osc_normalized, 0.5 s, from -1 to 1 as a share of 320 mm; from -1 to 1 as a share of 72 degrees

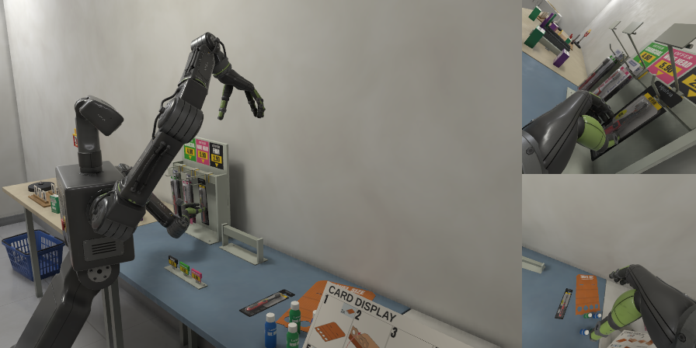R 440 -118 651, 0 0 -100, 100 0 0, 96, tips 15 -12 123, 21 106 124, 4 106 125, -13 107 122, -28 104 102. L 530 529 154, 95 30 -2, 30 -95 -4, 28, tips 15 -25 124, 21 -68 125, 4 -68 125, -13 -69 121, -27 -70 110. Base. Camera -167 -1473 863, 43 86 -26, 89 -45 -1

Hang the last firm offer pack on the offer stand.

[0.010, 0.001, -0.037, -0.004, 0.016, -0.021, -0.69, 0.000, 0.034, 0.003, 0.000, -0.034, 0.003, 0.000, -0.037, 0.000, 0.000, -0.037, 0.000, 0.000, -0.028, 0.012, -0.035, -0.009, 0.004, -0.005, 0.006, 0.007, 0.41, 0.000, 0.000, 0.000, 0.000, 0.000, 0.000, 0.000, 0.000, 0.000, 0.000, 0.000, 0.000, 0.000, 0.000, 0.000, 0.000, 0.000, 0.000]
